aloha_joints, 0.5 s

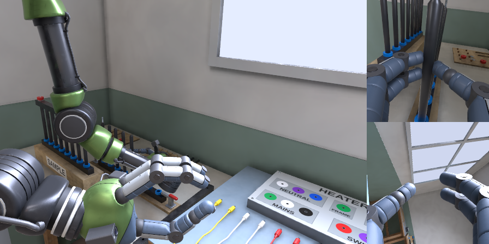R joints 0 -48 141 0 -28 1, 404 -222 422, 97 0 25, -25 0 97, 30, tips 0 -24 146, 12 23 147, -12 23 147. L joints 6 0 59 -86 -98 -148, 248 441 152, -82 57 0, 57 82 1, 8, tips 0 13 144, 12 -12 145, -12 -12 145. Torso joints 751. Base. Camera 357 -504 619, 8 94 -34, 100 -8 3
[0.111, 0.001, 1.032, -1.500, -1.707, -2.590, 0.06, 0.000, 0.013, 0.144, 0.012, -0.012, 0.145, -0.012, -0.012, 0.145, -0.001, -0.840, 2.460, -0.008, -0.491, 0.009, 0.24, 0.000, -0.024, 0.146, 0.012, 0.023, 0.147, -0.012, 0.023, 0.147, 0.751, 0.000, 0.000, 0.000]

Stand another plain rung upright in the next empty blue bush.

[0.077, 0.039, 0.992, -1.481, -1.735, -2.585, 0.10, 0.000, 0.015, 0.144, 0.012, -0.014, 0.145, -0.012, -0.014, 0.146, -0.001, -0.839, 2.460, -0.007, -0.492, 0.008, 0.24, 0.000, -0.024, 0.146, 0.012, 0.023, 0.147, -0.012, 0.023, 0.147, 0.751, 0.000, 0.000, 0.000]
